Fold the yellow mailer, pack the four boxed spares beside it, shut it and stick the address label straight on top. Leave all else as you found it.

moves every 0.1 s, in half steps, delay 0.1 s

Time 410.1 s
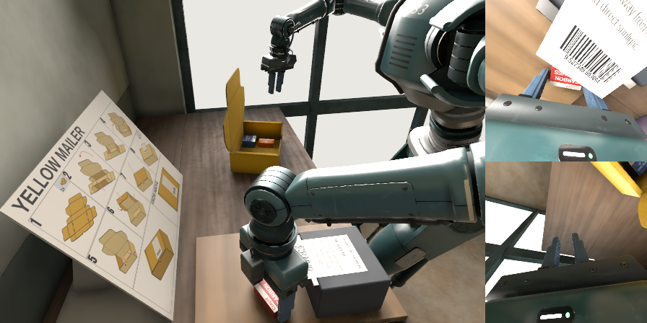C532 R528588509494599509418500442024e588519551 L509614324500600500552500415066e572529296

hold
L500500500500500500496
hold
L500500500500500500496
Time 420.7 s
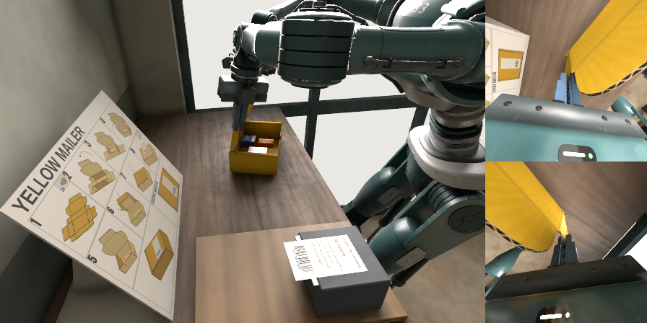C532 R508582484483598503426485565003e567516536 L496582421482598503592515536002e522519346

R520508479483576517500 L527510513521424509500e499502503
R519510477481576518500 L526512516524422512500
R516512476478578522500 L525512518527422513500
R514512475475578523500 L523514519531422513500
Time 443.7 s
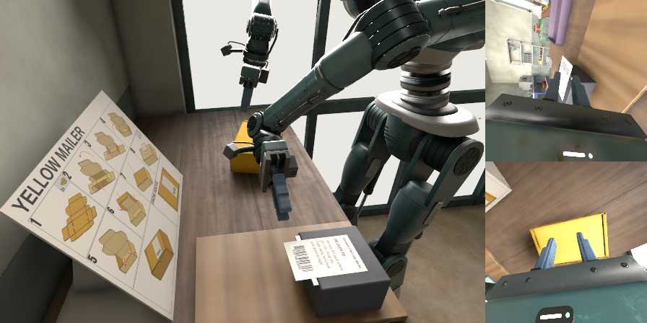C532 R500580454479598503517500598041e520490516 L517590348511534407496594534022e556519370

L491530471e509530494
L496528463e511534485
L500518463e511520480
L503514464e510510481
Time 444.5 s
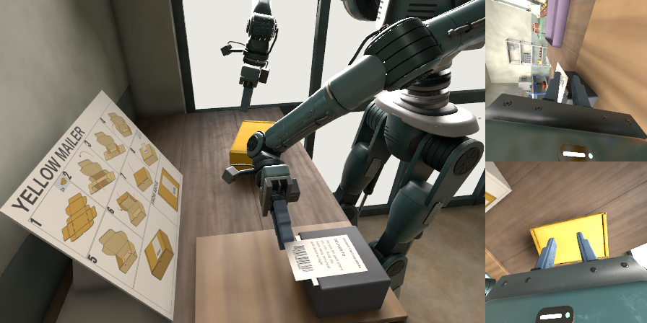C532 R500580454479598503517500598041e520490516 L517597337512534407496594534022e559526365

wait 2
L500500500500500500494
hold
L500500500500500500494
hold
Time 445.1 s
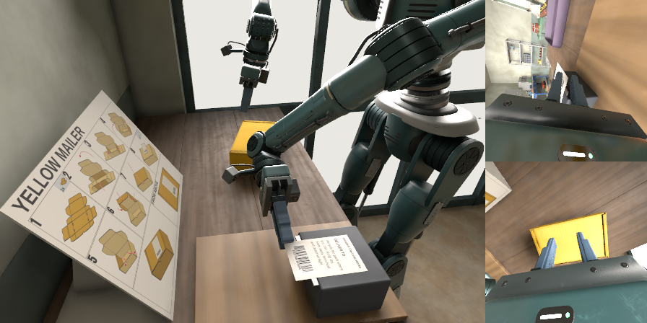C532 R500580454479598503517500598041e520490516 L517596337512534407496594534016e559526365

L500500500500500500496
hold
L500500500500500500497
hold
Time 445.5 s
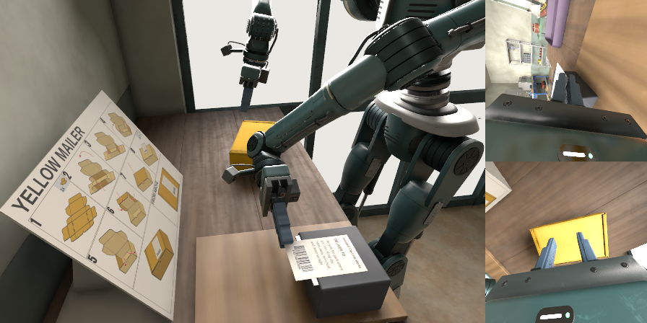C532 R500580454479598503517500598041e520490516 L517596337512534407496594534006e559526365

L500500500
L499496503
L500488504
L499482507
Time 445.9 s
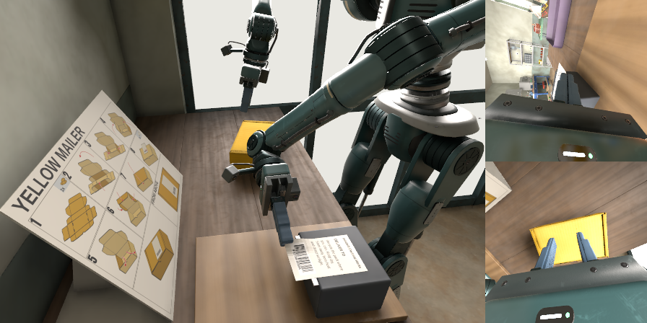C532 R500580454479598503517500598041e520490516 L517595337512533406496594533000e559525364

L499476509
L497466510
L500456504
L499448503
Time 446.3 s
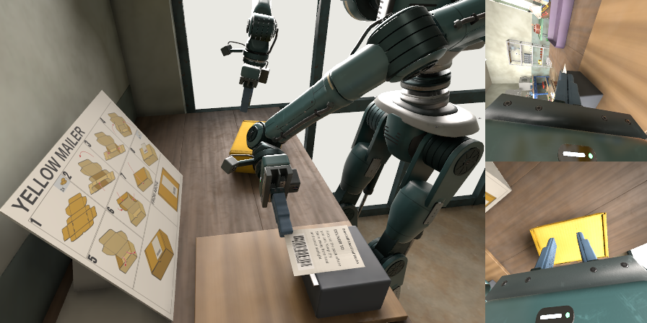C532 R500580454480598503517500598041e520490516 L516590338511534407496594534000e559521363

L495448509504506500500
L470460523520534496500
L445478539538564493500
L433494559544578491500e536450440
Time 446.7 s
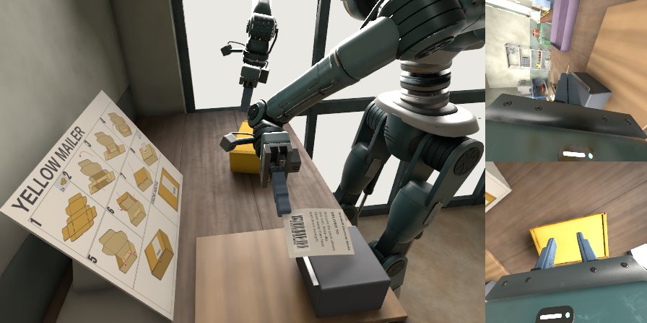C532 R500580454480598503517500598041e520490516 L514581341503540408500592540000e560511358

L433504574542578492500e537472446
L437510585536576492500
L441508595532576494500
L451508604528576495500
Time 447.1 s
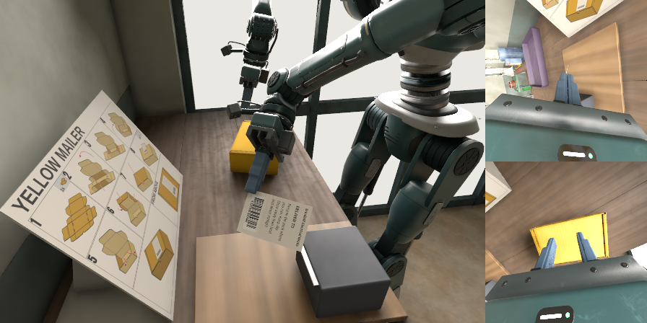C532 R500580454480598503517500598041e520490516 L501581355462565434533576556000e567503348

L460504609525576498500
L470504613523576499500
L480502616522574500500e509496490
L489502617520574503500e506496493
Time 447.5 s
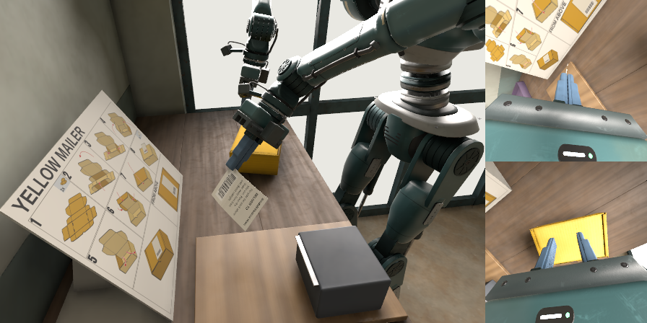C532 R500580454479598503517500598041e520490516 L492582377438575475562566543000e570502344

L499502615519574505500e507508491
L510502610518574508500e505522491
L516500605519572510500e504518494
L523498601518570512500e497508503
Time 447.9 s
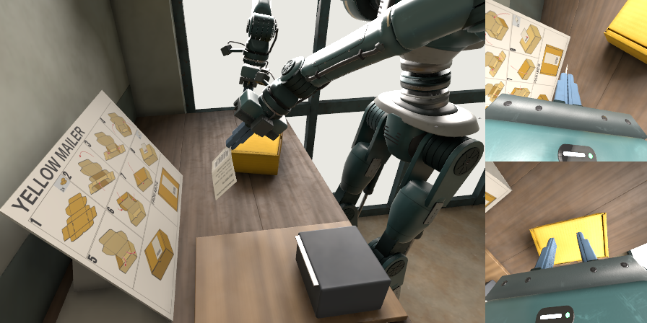C532 R500580454479598503517500598041e520490516 L492582401435573520576564514000e571503343

L530500596519568514500e484492519
L536496589519566516500e474478532
L541496581519566516500e473488535
L541494570522562522500e479502528
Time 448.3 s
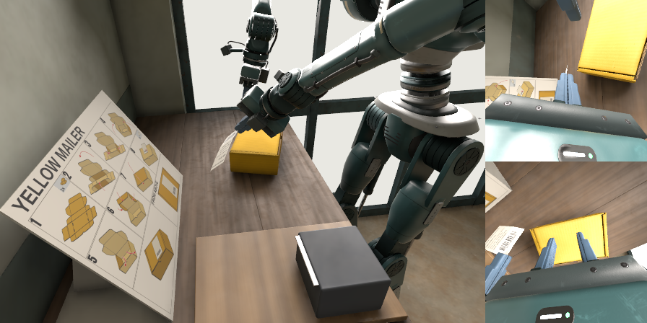C532 R500580454479598503517500598041e520490516 L498581421448563558570570487000e569502346

L554500565522564522500e480518525
L551500553524560523500e484534519
L549500543524556523500
L549502532525554524500
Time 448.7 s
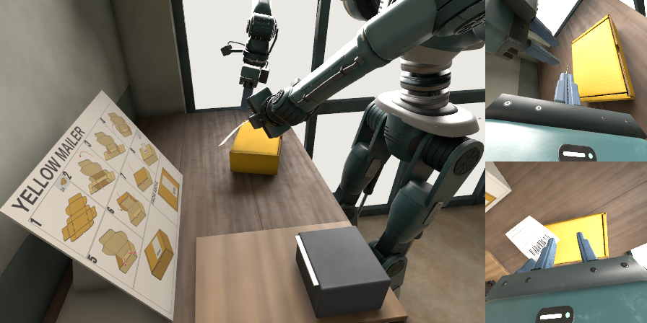C532 R500580454479598503517500598041e520490516 L507580434471544585548583473000e564505351

L546504524526552526500
L543508515528548527500
L538512509529544529500
L526526500527538530500
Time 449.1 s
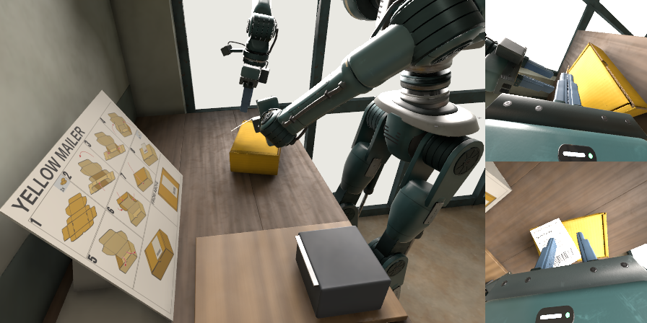C532 R500580454479598503517500598041e520490516 L516581439499525597521595476000e562516355

L514536497523534530500
L506536498514520518500
L502526499505508507500
L500514500
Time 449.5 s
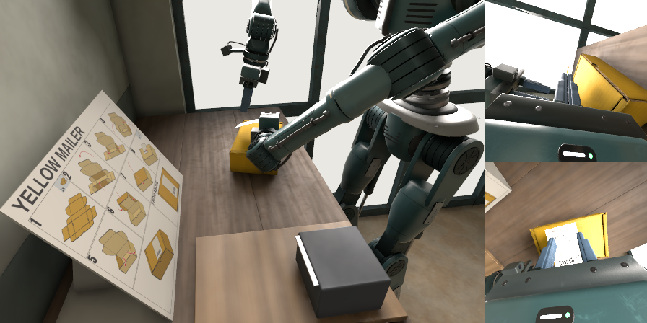C532 R500580454479598503517500598041e520490516 L520587439519511598498599489000e561530364

L500508500
L500506500
hold
hold
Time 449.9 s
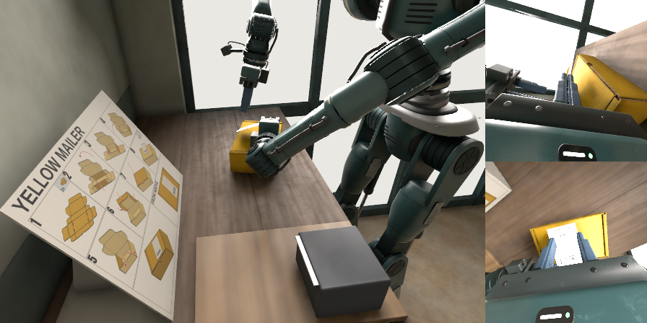C532 R500580454479598503517500598041e520490516 L520589439519511598498599490000e561532366

hold
L499510498
L502522495
L505528496
